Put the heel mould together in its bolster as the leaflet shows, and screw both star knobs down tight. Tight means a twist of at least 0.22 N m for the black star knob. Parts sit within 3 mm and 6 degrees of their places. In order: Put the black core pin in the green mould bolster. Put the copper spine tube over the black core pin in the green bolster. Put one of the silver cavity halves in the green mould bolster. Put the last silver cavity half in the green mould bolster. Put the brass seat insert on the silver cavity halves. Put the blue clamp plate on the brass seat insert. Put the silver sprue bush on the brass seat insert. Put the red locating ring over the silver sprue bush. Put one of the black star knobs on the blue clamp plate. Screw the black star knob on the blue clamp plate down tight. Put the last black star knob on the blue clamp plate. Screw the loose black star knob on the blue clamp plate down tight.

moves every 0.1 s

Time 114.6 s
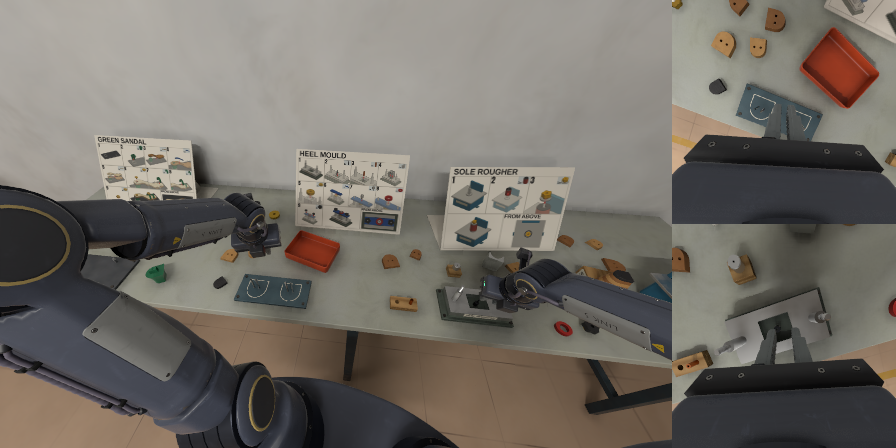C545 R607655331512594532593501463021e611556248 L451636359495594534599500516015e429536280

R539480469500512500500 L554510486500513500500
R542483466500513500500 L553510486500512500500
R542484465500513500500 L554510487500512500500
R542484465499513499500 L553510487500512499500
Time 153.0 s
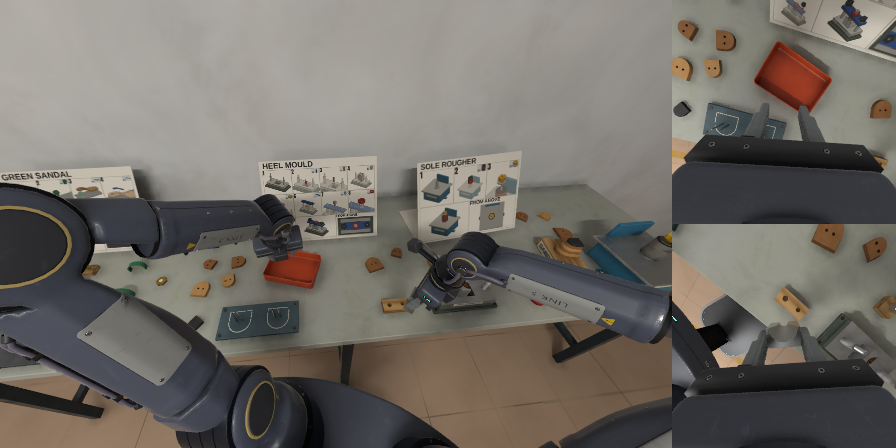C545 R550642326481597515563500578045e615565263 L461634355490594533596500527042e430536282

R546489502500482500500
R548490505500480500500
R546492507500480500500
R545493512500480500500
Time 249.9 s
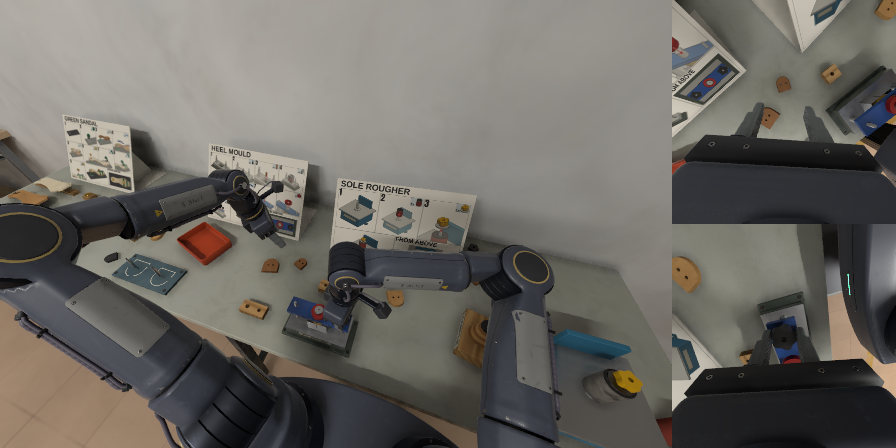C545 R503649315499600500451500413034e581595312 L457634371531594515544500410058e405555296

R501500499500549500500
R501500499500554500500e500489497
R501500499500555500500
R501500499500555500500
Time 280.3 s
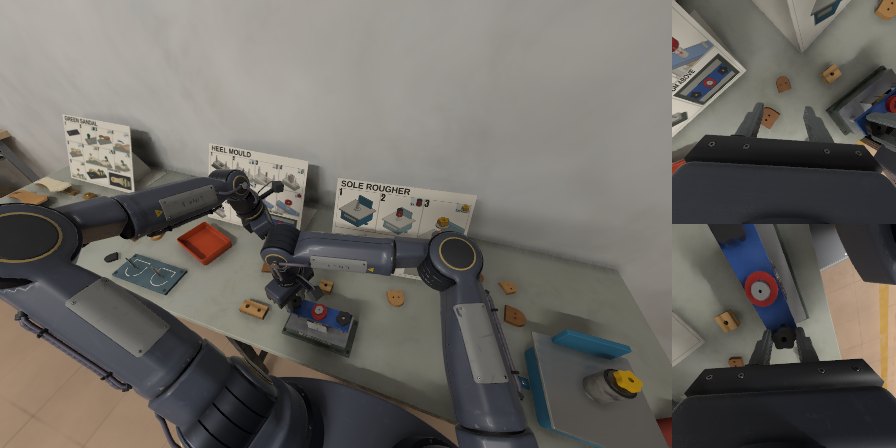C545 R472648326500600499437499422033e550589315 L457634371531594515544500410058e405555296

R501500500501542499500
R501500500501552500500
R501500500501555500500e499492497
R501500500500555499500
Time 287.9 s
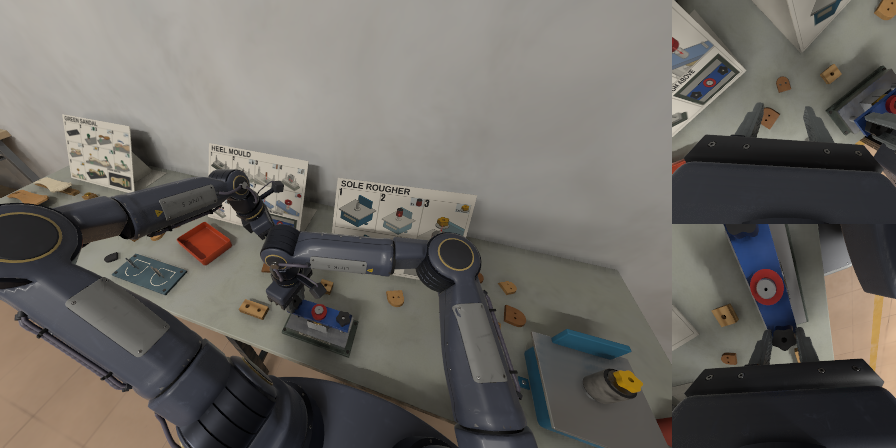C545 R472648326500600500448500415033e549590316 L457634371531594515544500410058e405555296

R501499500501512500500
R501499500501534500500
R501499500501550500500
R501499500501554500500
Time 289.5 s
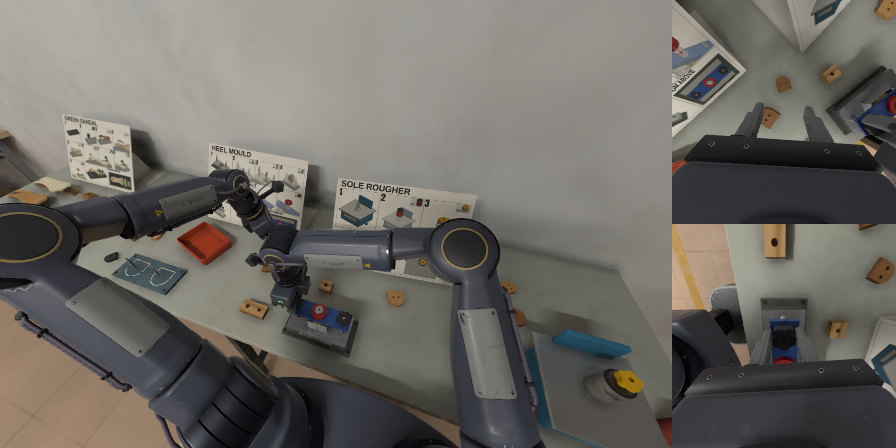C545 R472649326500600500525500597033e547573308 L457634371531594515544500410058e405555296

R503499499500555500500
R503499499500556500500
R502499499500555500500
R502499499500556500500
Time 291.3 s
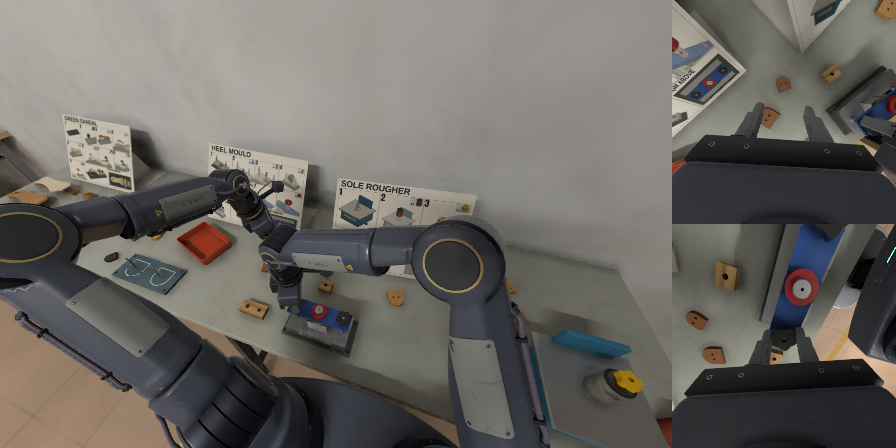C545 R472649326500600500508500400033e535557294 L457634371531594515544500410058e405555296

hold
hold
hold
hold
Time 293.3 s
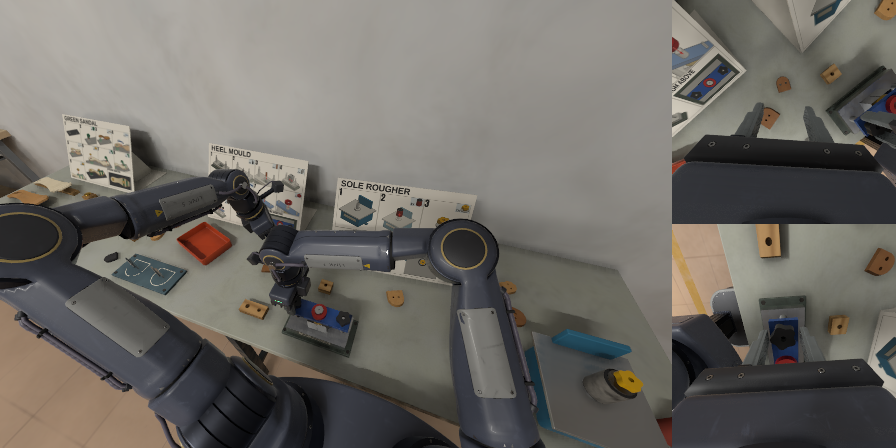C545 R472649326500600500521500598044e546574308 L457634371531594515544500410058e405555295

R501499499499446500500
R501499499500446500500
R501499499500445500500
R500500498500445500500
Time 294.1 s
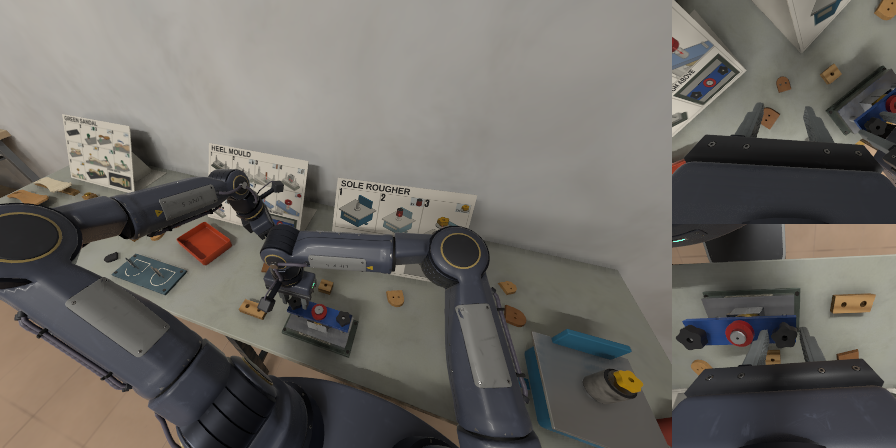C545 R472648326500600500402500517044e549583313 L457634371531594515544500410058e405555295

R500500498500444500500
R501499498500446500500
R501499499500446500500e500514505
R501500499500445500500
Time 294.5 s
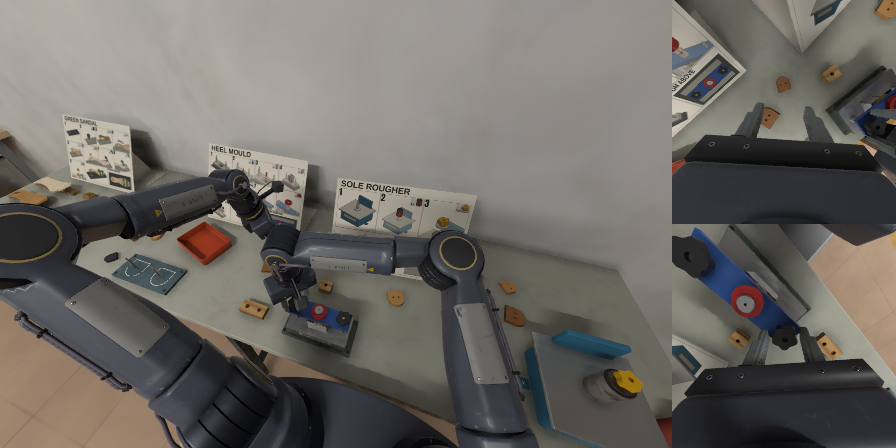C545 R472649326500600500419500441044e550588315 L457634371531594515544500410058e405555296

R500500499500449500500
R500499499500468500500
R500499499500487500500
hold
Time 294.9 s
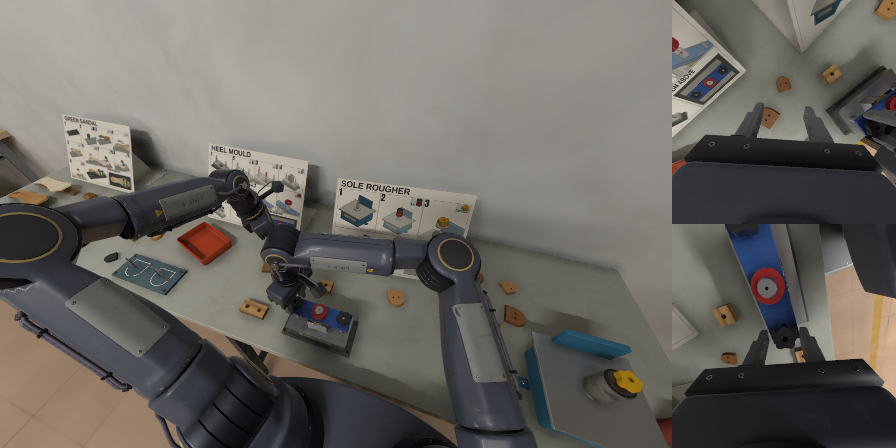C545 R472649326500600500448500415044e550591316 L457634371531594515544500410058e405555296

hold
R501499499500501500460
R501499499500501500460
R501499499501500500460
R501499498501500500463
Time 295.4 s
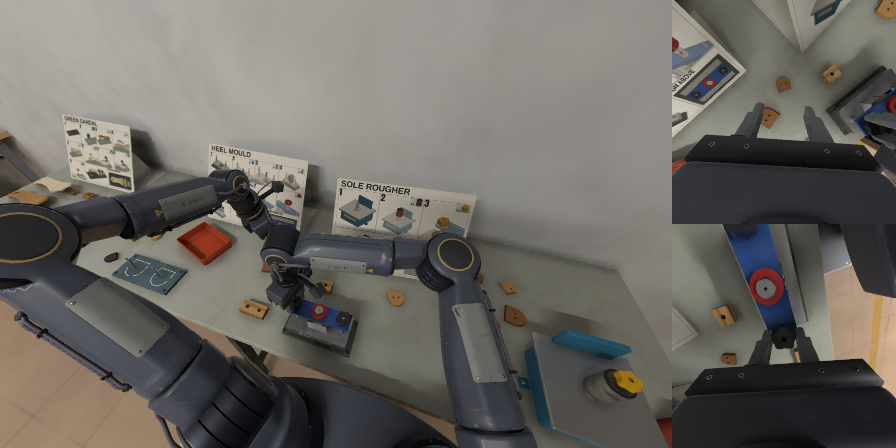C545 R472649326500600499448499415033e549591316 L457634371531594515544500410058e405555296

hold
hold
R501499499501504500500
R501499499501522500500
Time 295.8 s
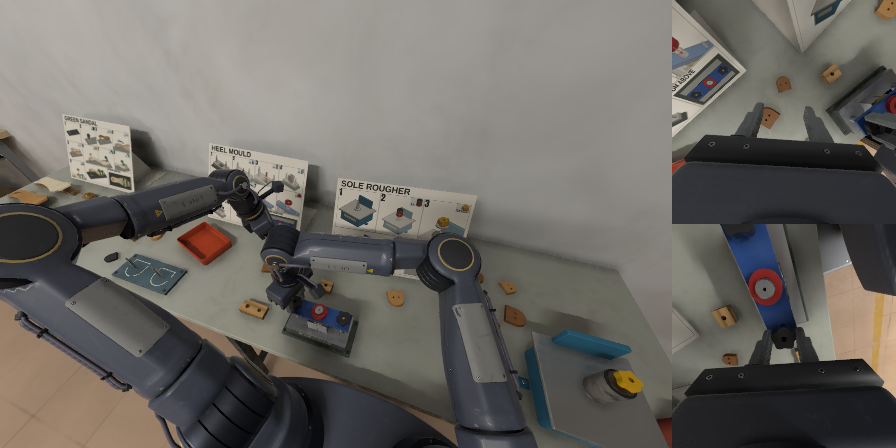C545 R472649326500600499443499418033e550591316 L457634371531594515544500410058e405555295

R501499500501543500500
R501499500501553500500
R501499500501555500500
R501499500500554500500e498492497
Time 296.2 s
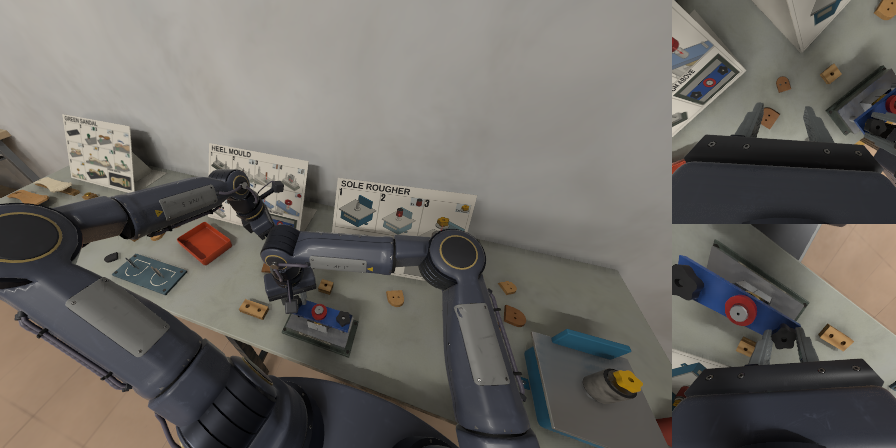C545 R472649326500600500402499480033e549587314 L457634371531594515544500410058e405555296

R501499500500555499500
R502499500500555499500
R502499500500556499500
R502499500500555499500
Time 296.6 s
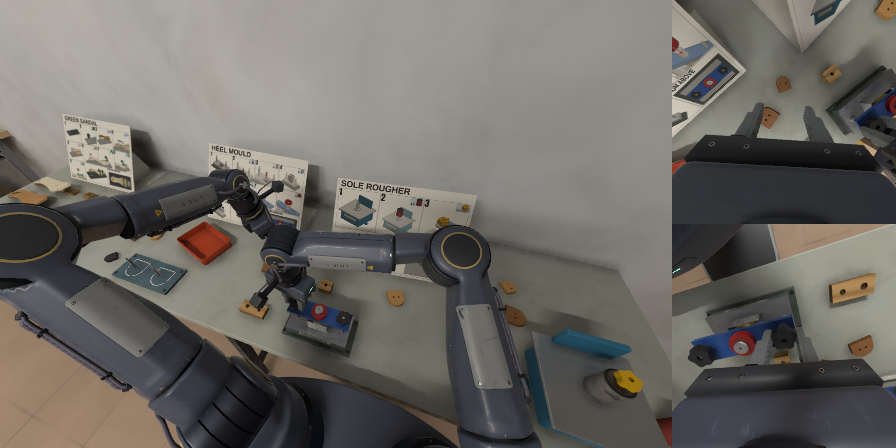C545 R472649326500600500418500557033e549582313 L457634371531594515544500410058e405555296

R502499500500555499500e497491496
R502499500500556499500
R502499499500555499500
R502499499500555500500
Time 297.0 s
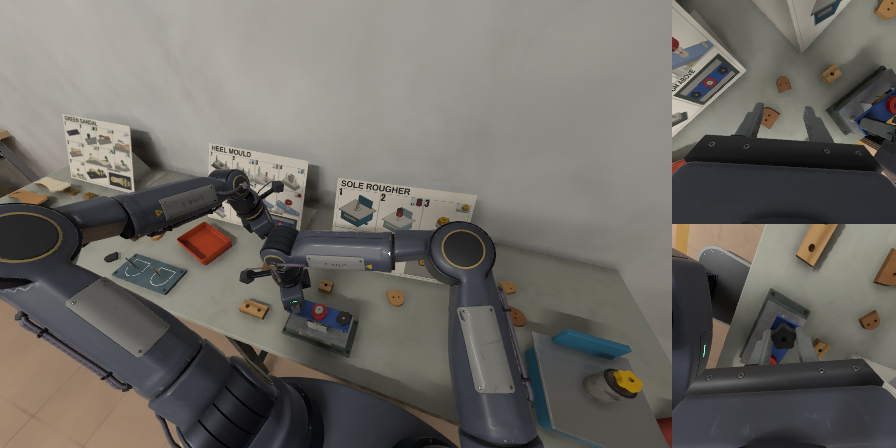C545 R472649326500600500485500599033e548578311 L457634371531594515544500410058e405555296

R502499499500555500500
R502499499500555500500
R502499499500556500500
R502499499500555500500
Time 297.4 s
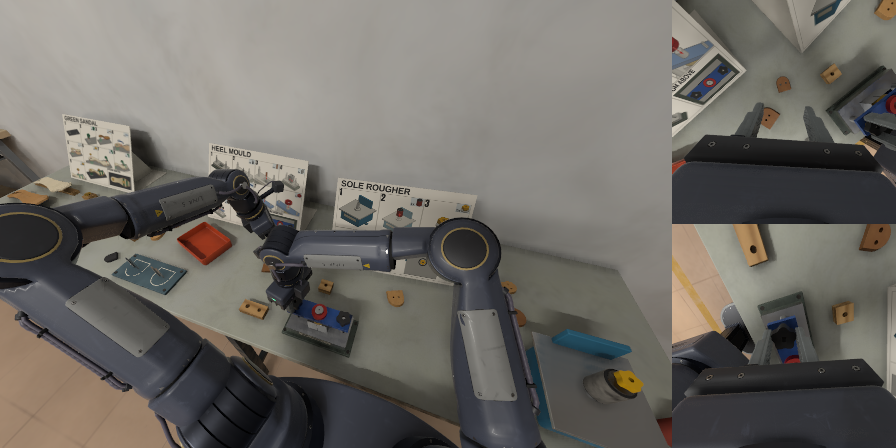C545 R472649326500600500561500579033e546572307 L457634371531594515544500410058e405555296

R502499499500555500500
R502499499500554500500
R502499499500555500500
R502499499500556500500
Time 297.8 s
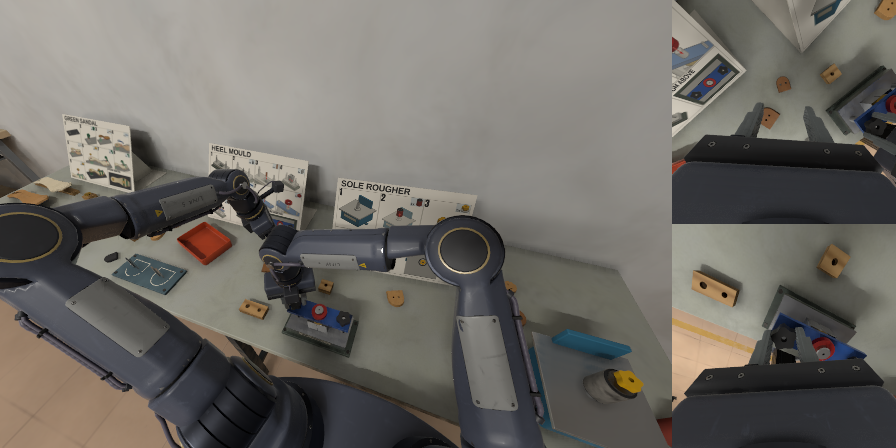C545 R472649326500600500599500511033e543567304 L457634371531594515544500410058e405555296

R502499499500555500500
R502499499500555500500
R502499499500554500500
R502499499500555500500
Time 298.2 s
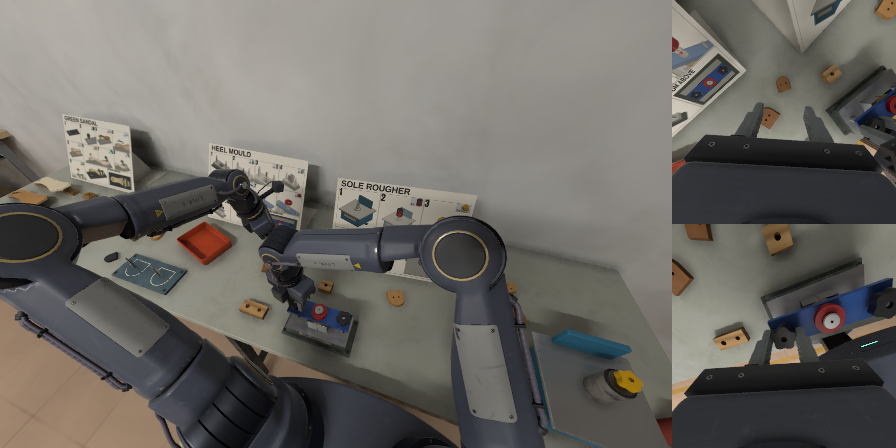C545 R472649326500600500576500436033e540562299 L457634371531594515544500410058e405555296

R501499499500554500500
R501499499500554500500
R501499499501551500500
R501499499501533500500
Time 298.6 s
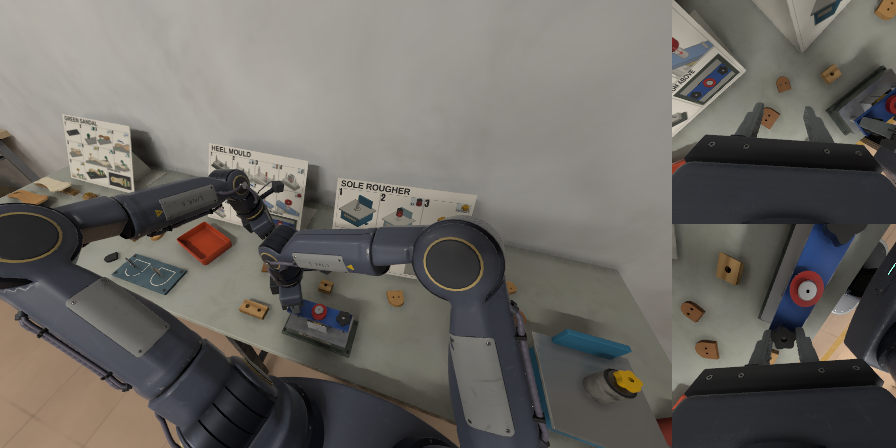C545 R472649326500600499512499401033e536557295 L457634371531594515544500410058e405555296

R501499499501512500500
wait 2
R501499499501500500514
R501499499501500500511
hold
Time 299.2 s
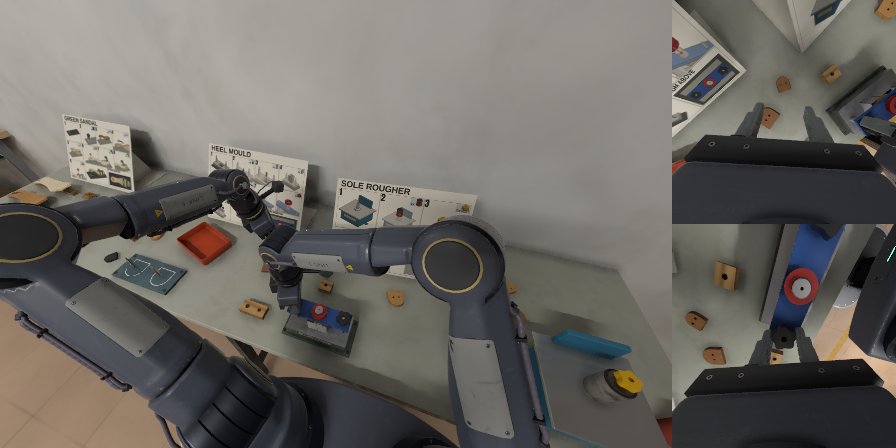C545 R472649326500600499507499400033e535557294 L457634371531594515544500410058e405555296

hold
R501499499
hold
R501500499500496500500
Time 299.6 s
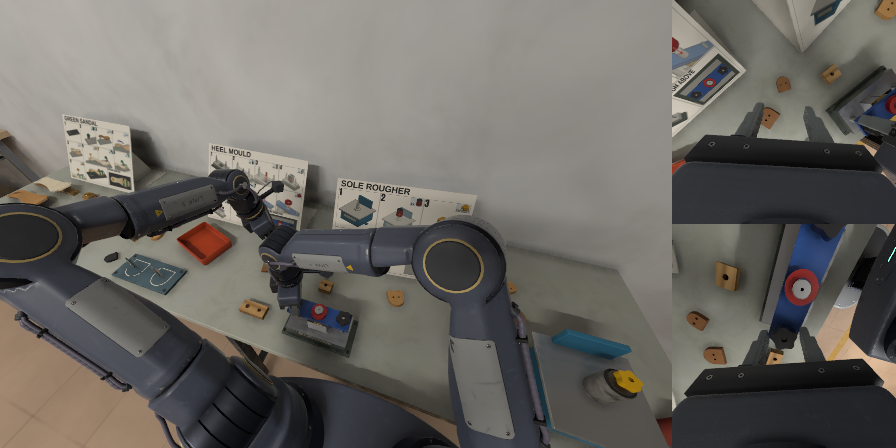C545 R472649326500600500507500400044e535557294 L457634371531594515544500410058e405555296

R501500499500477500500
R500499499500457500500
R500499499500448500500
R501499499500445500500
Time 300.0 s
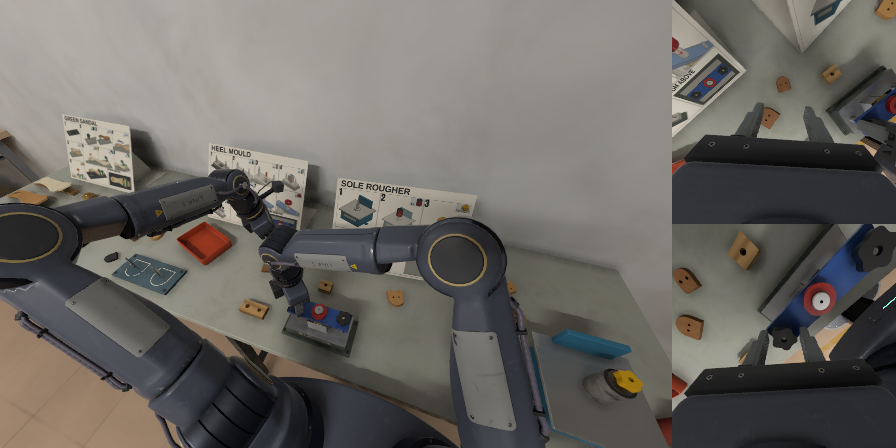C545 R472649326500600500556500417044e538559297 L457634371531594515544500410058e405555296

R501499499500445500500
R501500498500446500500
R500500499500445500500
R500500499500445500500
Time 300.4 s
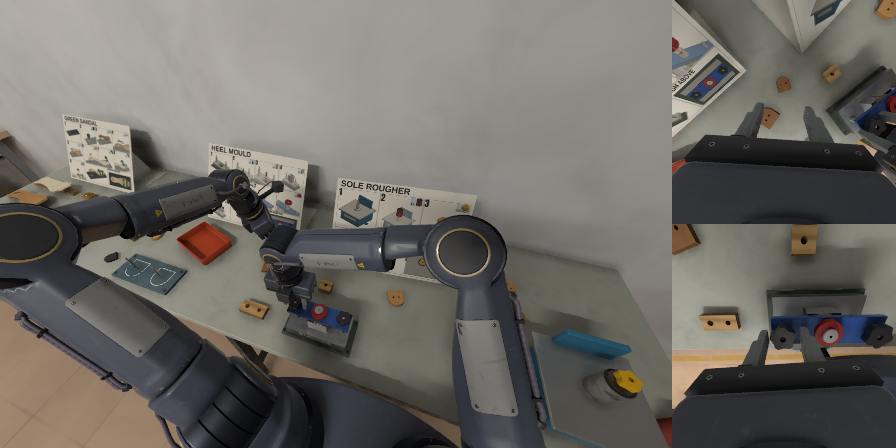C545 R472649326500600500599500484044e542565302 L457634371531594515544500410058e405555296

R500499499500446500500
R501499498500446500500
R501499498500445500500
R501499499500445500500
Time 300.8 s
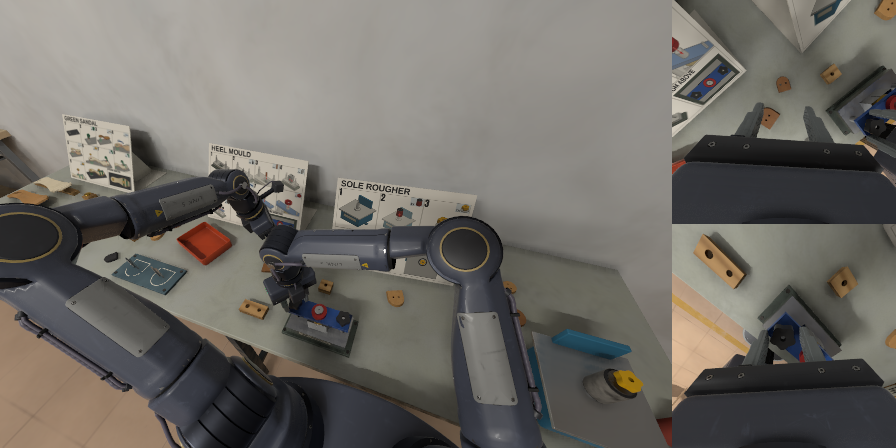C545 R472649326500600500580500560044e545570306 L457634371531594515544500410058e405555296

R500500499500446500500
R500500499500446500500
R501500499500445500500
R501499499500447500500
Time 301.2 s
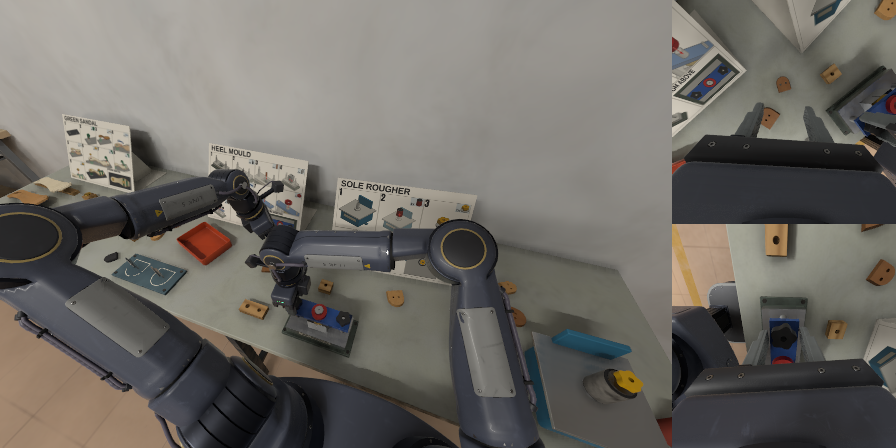C545 R472649326500600500512500599044e547575309 L457634371531594515544500410058e405555296

R500499498500446500500
R500499498500445500500
R501500499500444500500
R501500499500445500500
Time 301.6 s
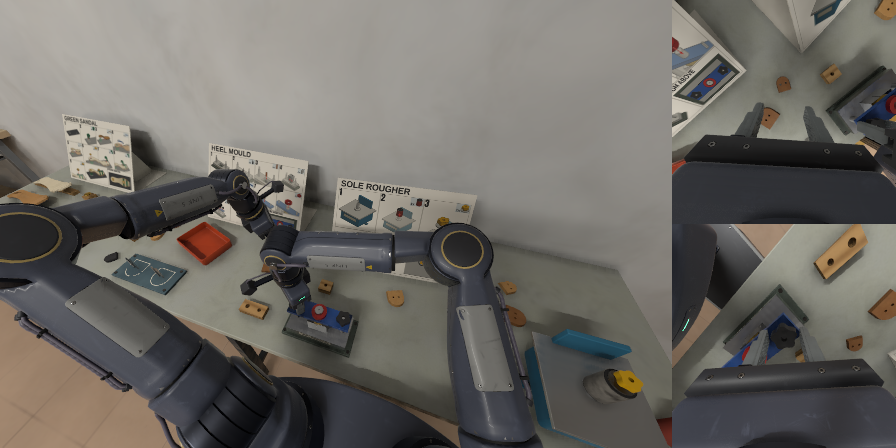C545 R472649326500600500437500577044e548580312 L457634371531594515544500410058e405555295

R501499499500446500500
R501499499500445500500
R501499499500445500500e500514506
R500500498500445500500
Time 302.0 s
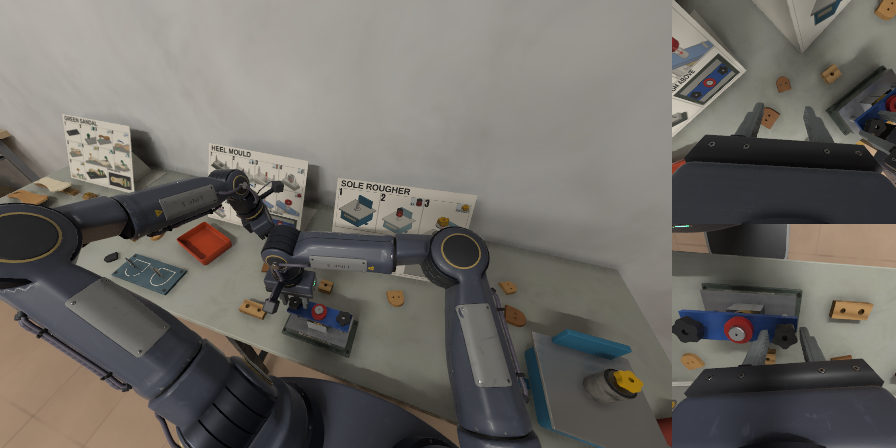C545 R472649326500600500400500508044e549585314 L457634371531594515544500410058e405555296

R500500499500445500500
R501500499500446499500
R501499499500446499500
R500499498500450500500
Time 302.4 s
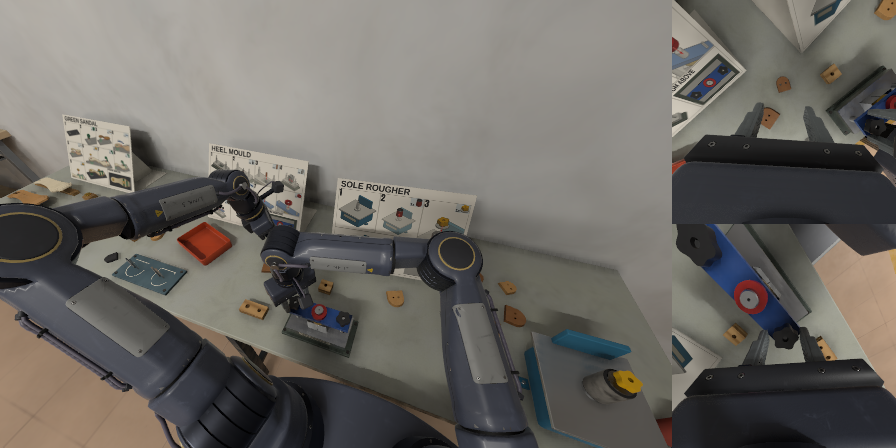C545 R472649326500600500426500433044e549589315 L457634371531594515544500410058e405555296

R500499498500468500500
R501499499500487500500
hold
hold
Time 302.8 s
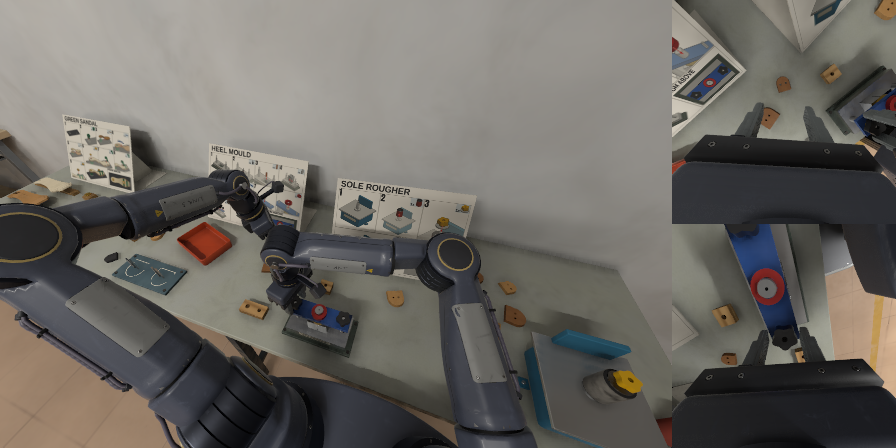C545 R472649326500600499448500415044e549591316 L457634371531594515544500410058e405555296

R500500499501500500460
R500500499501500500460
R501499498500500500460
hold
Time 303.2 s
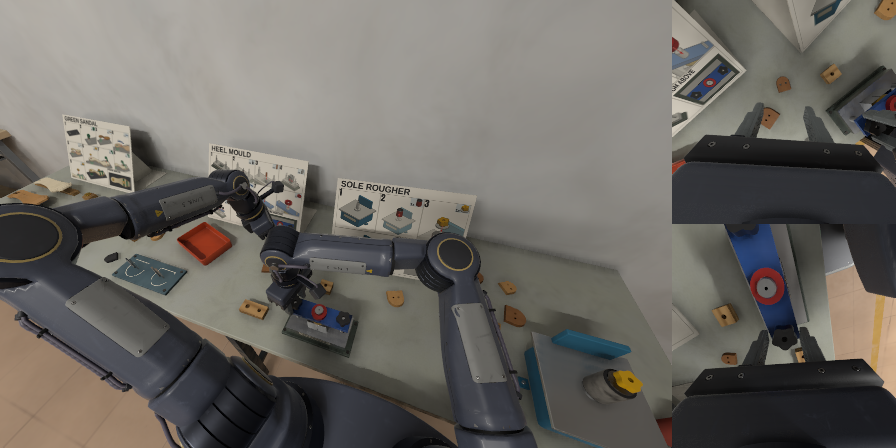C545 R472649326500600500448500415044e549590316 L457634371531594515544500410058e405555296

R501499499
R501499500500501500466
R501499500500504500500e499504501
R501499500500523500500
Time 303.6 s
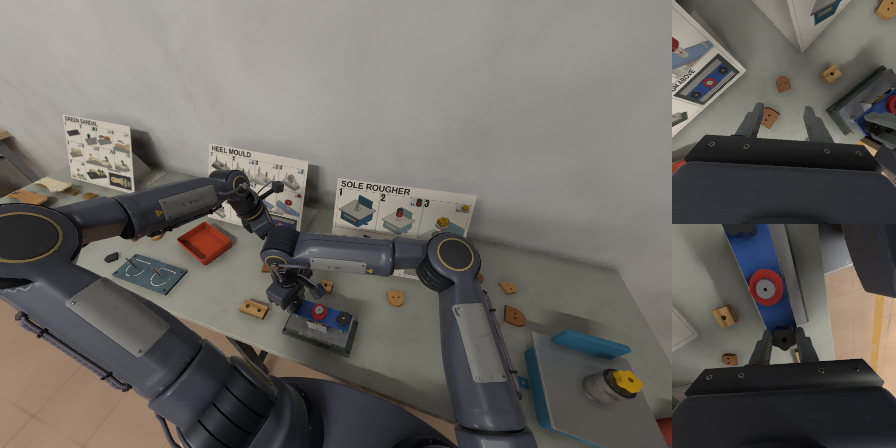C545 R472649326500600500447500415033e549591316 L457634371531594515544500410058e405555296

R501499500501543500500
R501499500501553500500
R501499500501555500500
R501499500501556500500
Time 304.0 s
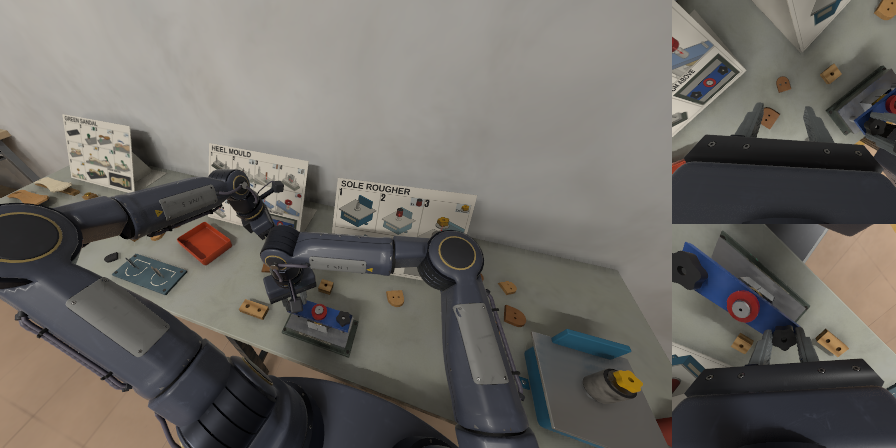C545 R472649326500600499405500469033e549587315 L457634371531594515544500410058e405555296

R501499500501556500500
R501499500501555500500e499492497
R502499500501556500500
R502499500501556500500
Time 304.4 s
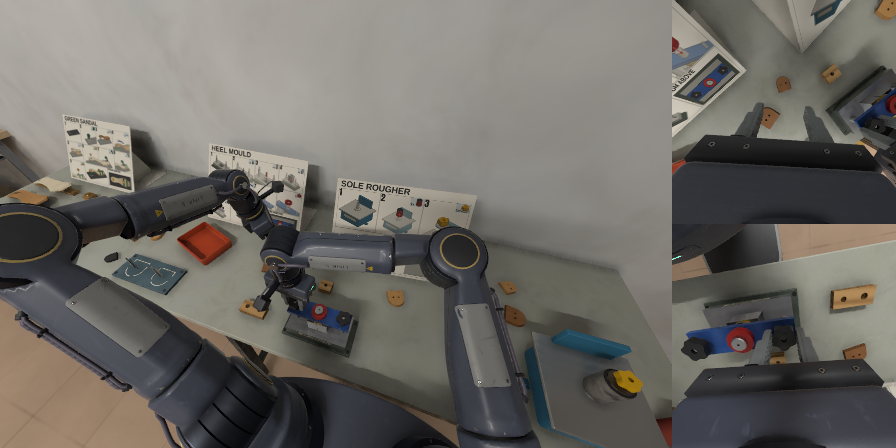C545 R472649326500600499412500548033e549583313 L457634371531594515544500410058e405555296

R502499500501555500500
R502499500500556499500
R502499500500556499500
R502499500500556499500
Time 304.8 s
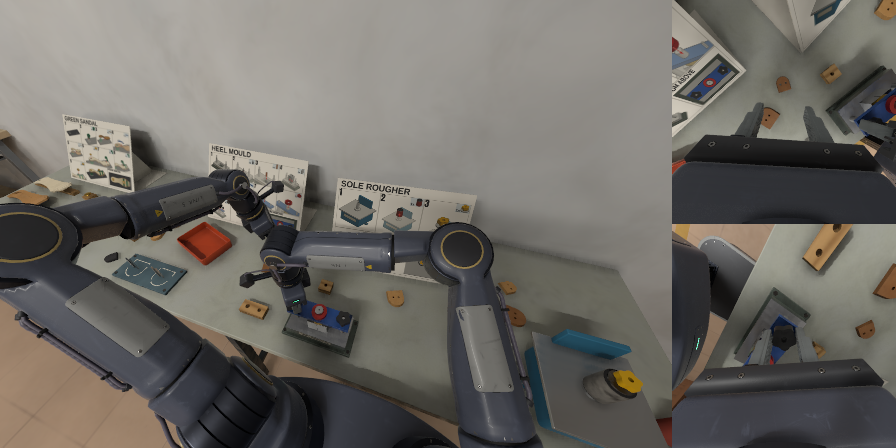C545 R472649326499600500474500596033e548578311 L457634371531594515544500410058e405555296

R503499500500556499500
R503499499500555499500
R503499499500556499500
R503499499500555499500
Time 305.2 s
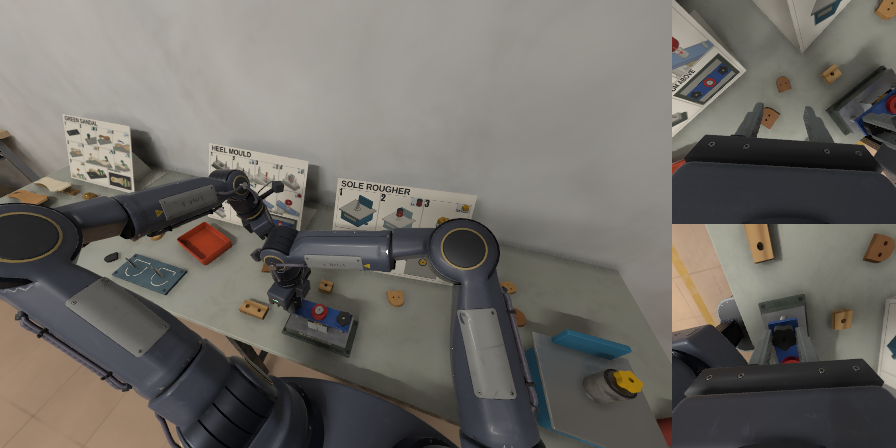C545 R472649326500600500552500585033e546572308 L457634371531594515544500410058e405555296

R503499499500555500500
R502499499500556500500
R502499499500557500500e494491493
R502499498500556500500
